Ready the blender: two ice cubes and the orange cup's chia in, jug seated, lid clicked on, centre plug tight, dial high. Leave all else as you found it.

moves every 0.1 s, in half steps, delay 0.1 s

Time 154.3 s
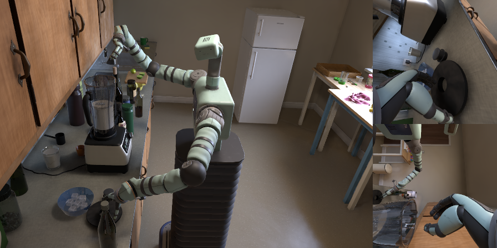C529 R411613604455565438552462423020t512523605i518556605m503556605e457647671 L431742475473593474568500427070t513502605i518420605m504419605e515660449

hold
hold
hold
hold
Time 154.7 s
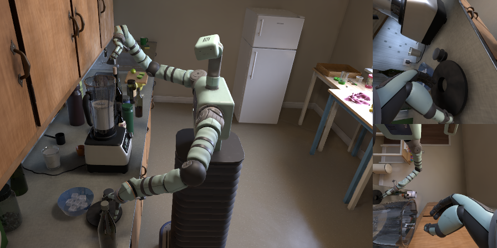C529 R411613604455565438552462423020t512523605i518556605m503556605e457647671 L431742475473593474568500427070t513502605i518420605m504419605e515660449

hold
hold
hold
hold
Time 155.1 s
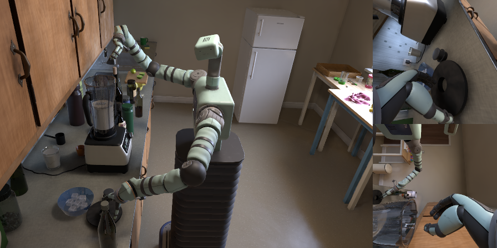C529 R411613604455565438552462423020t512523605i518556605m503556605e457647671 L431742475473593474568500427070t513502605i518420605m504419605e515660449

hold
hold
hold
hold
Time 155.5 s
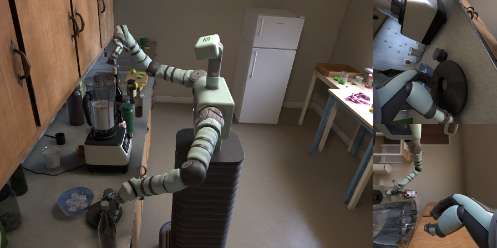C529 R411613604455565438552462423020t512523605i518556605m503556605e457647671 L431742475473593474568500427070t513502605i518420605m504419605e515660449

hold
hold
hold
hold
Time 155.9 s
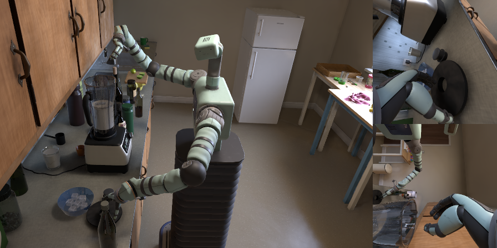C529 R411613604455565438552462423020t512523605i518556605m503556605e457647671 L431742475473593474568500427070t513502605i518420605m504419605e515660449

hold
hold
hold
hold
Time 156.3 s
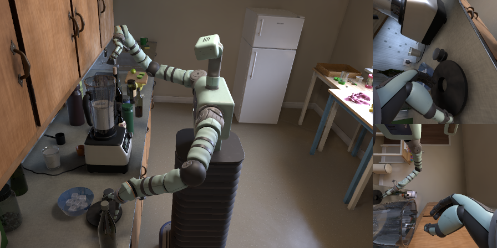C529 R411613604455565438552462423020t512523605i518556605m503556605e457647671 L431742475473593474568500427070t513502605i518420605m504419605e515660449

hold
hold
hold
hold
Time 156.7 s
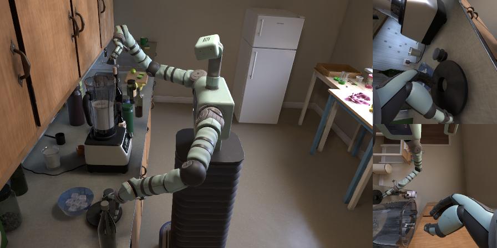C529 R411613604455565438552462423020t512523605i518556605m503556605e457647671 L431742475473593474568500427070t513502605i518420605m504419605e515660449

hold
hold
hold
hold
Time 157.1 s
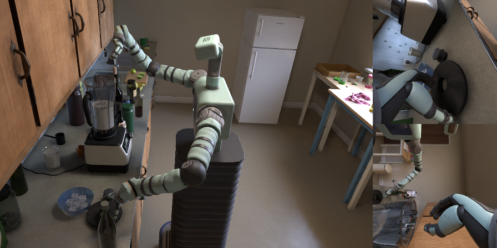C529 R411613604455565438552462423020t512523605i518556605m503556605e457647671 L431742475473593474568500427070t513502605i518420605m504419605e515660449

hold
hold
hold
hold
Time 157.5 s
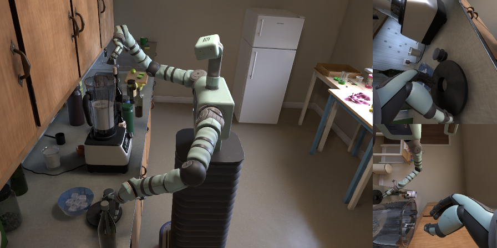C529 R411613604455565438552462423020t512523605i518556605m503556605e457647671 L431742475473593474568500427070t513502605i518420605m504419605e515660449

hold
hold
hold
hold
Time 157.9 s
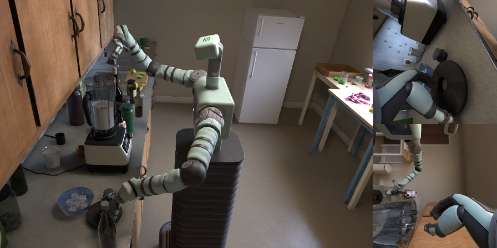C529 R411613604455565438552462423020t512523605i518556605m503556605e457647671 L431742475473593474568500427070t513502605i518420605m504419605e515660449

hold
hold
hold
hold
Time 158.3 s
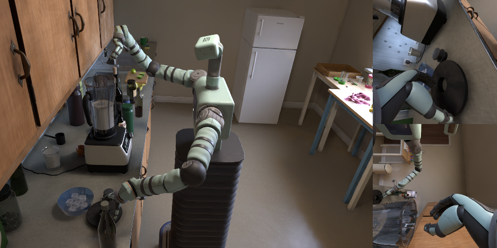C529 R411613604455565438552462423020t512523605i518556605m503556605e457647671 L431742475473593474568500427070t513502605i518420605m504419605e515660449

hold
hold
hold
hold
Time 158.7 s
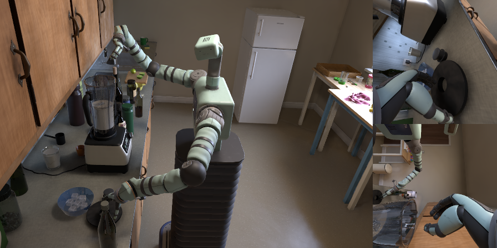C529 R411613604455565438552462423020t512523605i518556605m503556605e457647671 L431742475473593474568500427070t513502605i518420605m504419605e515660449

hold
hold
hold
hold
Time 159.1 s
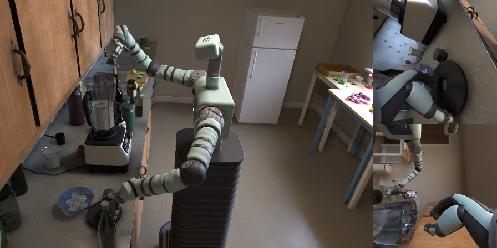C529 R411613604455565438552462423020t512523605i518556605m503556605e457647671 L431742475473593474568500427070t513502605i518420605m504419605e515660449

hold
hold
hold
hold
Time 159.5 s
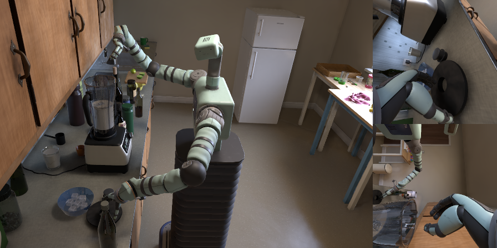C529 R411613604455565438552462423020t512523605i518556605m503556605e457647671 L431742475473593474568500427070t513502605i518420605m504419605e515660449

hold
hold
hold
hold
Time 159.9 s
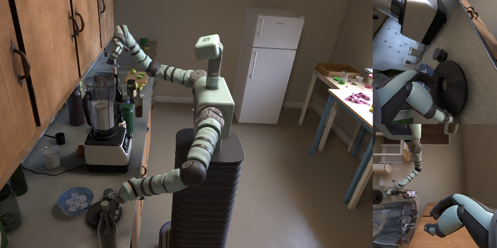C529 R411613604455565438552462423020t512523605i518556605m503556605e457647671 L431742475473593474568500427070t513502605i518420605m504419605e515660449

hold
hold
hold
hold
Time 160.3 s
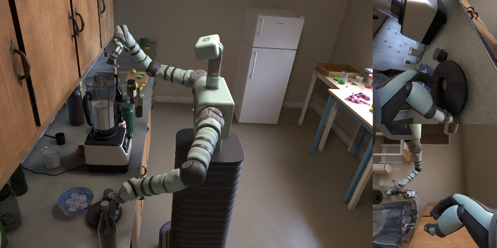C529 R411613604455565438552462423020t512523605i518556605m503556605e457647671 L431742475473593474568500427070t513502605i518420605m504419605e515660449

hold
hold
hold
hold
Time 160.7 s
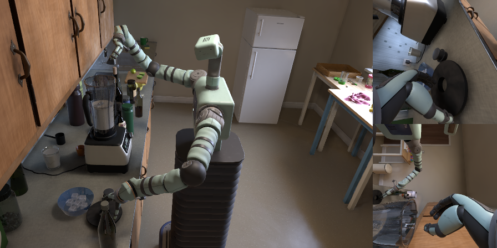C529 R411613604455565438552462423020t512523605i518556605m503556605e457647671 L431742475473593474568500427070t513502605i518420605m504419605e515660449

hold
hold
hold
hold
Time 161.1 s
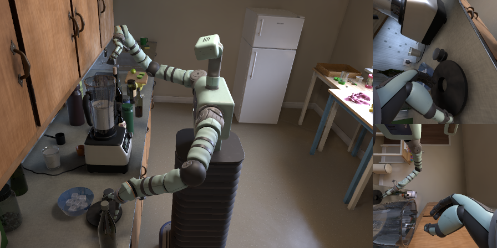C529 R411613604455565438552462423020t512523605i518556605m503556605e457647671 L431742475473593474568500427070t513502605i518420605m504419605e515660449

hold
hold
hold
hold
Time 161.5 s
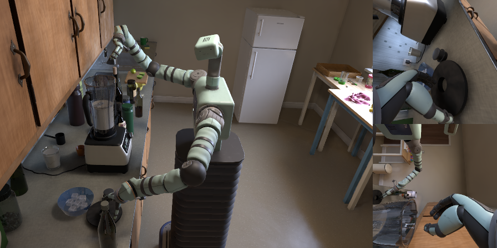C529 R411613604455565438552462423020t512523605i518556605m503556605e457647671 L431742475473593474568500427070t513502605i518420605m504419605e515660449

hold
hold
hold
hold
